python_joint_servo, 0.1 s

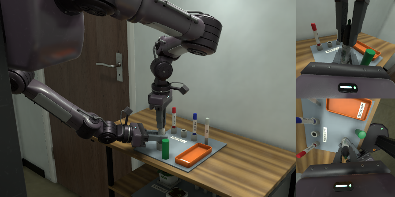R joints 61 31 -88 78 -72 -21 34, 482 -146 109, 0 0 -100, -99 -15 0, 21. L joints 16 1 -68 46 17 22 -154, 486 -151 57, 66 -73 -18, -74 -67 -1, 23. Torso joints 945. Base. Camera -541 -726 639, 80 50 -34, 52 -85 -1
right.servo_j([1.073, 0.537, -1.527, 1.361, -1.250, -0.369, 0.598])
right.gripper.move(0.021)
left.servo_j([0.286, 0.022, -1.187, 0.810, 0.298, 0.386, -2.696])
left.gripper.move(0.023)
torso.move(0.945)
base.move(0.000, 0.000, 0.000)

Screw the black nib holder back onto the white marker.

right.servo_j([1.073, 0.536, -1.527, 1.360, -1.252, -0.369, 0.602])
right.gripper.move(0.050)
left.servo_j([0.281, 0.019, -1.183, 0.808, 0.305, 0.387, -2.695])
left.gripper.move(0.000)
